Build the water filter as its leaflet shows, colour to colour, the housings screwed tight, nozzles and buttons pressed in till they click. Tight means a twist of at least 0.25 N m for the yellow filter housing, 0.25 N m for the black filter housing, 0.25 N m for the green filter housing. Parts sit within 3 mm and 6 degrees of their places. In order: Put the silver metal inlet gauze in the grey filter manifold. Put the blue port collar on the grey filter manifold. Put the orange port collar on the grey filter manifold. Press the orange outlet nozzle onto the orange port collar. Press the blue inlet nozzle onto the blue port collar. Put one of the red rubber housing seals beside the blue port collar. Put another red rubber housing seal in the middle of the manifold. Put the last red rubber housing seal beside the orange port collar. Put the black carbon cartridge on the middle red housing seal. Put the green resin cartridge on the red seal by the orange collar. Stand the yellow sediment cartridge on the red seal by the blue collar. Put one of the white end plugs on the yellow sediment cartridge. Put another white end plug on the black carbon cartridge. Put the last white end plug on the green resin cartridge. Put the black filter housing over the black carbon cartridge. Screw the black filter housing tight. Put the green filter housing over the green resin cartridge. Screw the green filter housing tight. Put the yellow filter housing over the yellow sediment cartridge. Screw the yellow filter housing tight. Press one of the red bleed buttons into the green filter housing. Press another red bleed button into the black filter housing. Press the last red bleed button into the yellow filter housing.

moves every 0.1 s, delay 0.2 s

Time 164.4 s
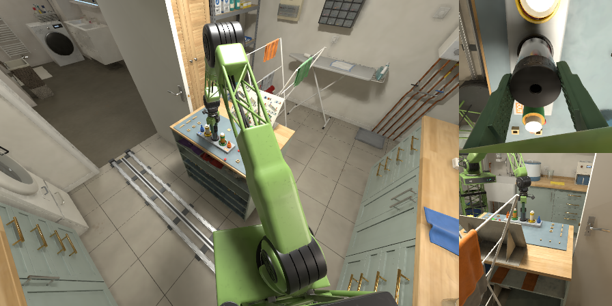C550 R474700476500600500540500591050e496544412 E492550

R500503500500500500510
R500503500500499500507
hold
hold
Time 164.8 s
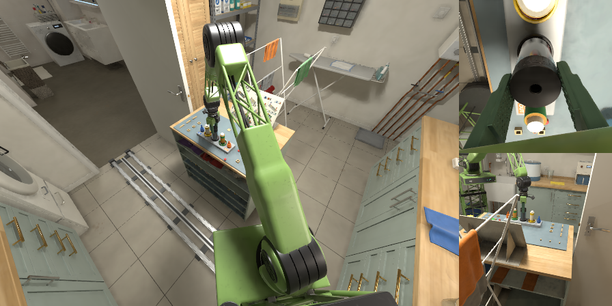C550 R474700476500600500541500591058e496544412 E492550

R500499500500497500500
R500499500500483500500
R500497500500467500500
R500498500500459500500
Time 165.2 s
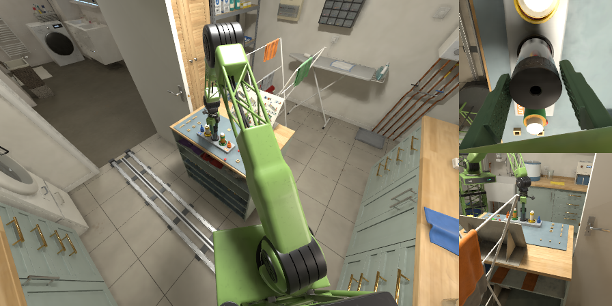C550 R474700476500600500536500593057e496544412 E492550

R500499500500458500500
R500500500500458500500
R500500500500458500500
R500500500500458500500
